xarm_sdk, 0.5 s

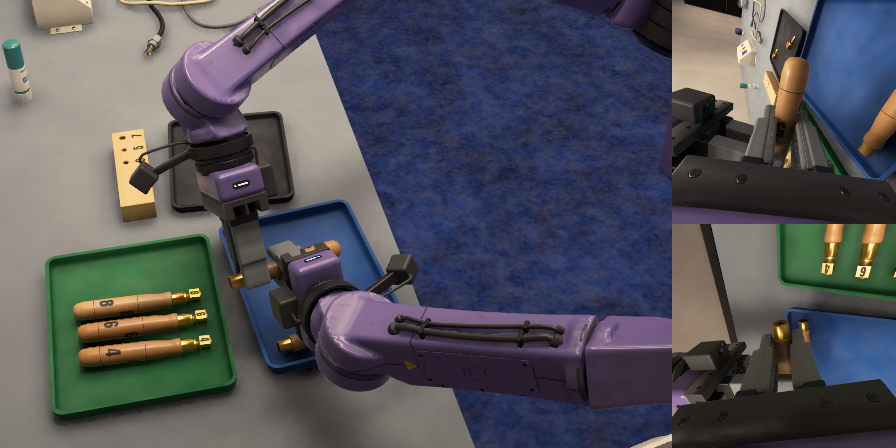R 635 -201 118, 0 50 -87, 0 -87 -50, 19. L 595 -203 115, 0 -94 -34, -2 34 -94, 21. Camera 901 636 976, -30 -68 -67, -91 41 -1
right.set_servo_cartesian([634.6, -201.5, 117.8, -149.9, 0.0, 0.0])
right.set_gripper_position(171)
left.set_servo_cartesian([595.4, -202.7, 114.6, -109.9, -0.9, -179.7])
left.set_gripper_position(188)

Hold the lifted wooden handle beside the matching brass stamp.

right.set_servo_cartesian([635.1, -202.8, 120.1, -150.0, -0.1, 0.0])
right.set_gripper_position(306)
left.set_servo_cartesian([595.5, -202.7, 115.4, -109.8, -0.8, -179.8])
left.set_gripper_position(0)
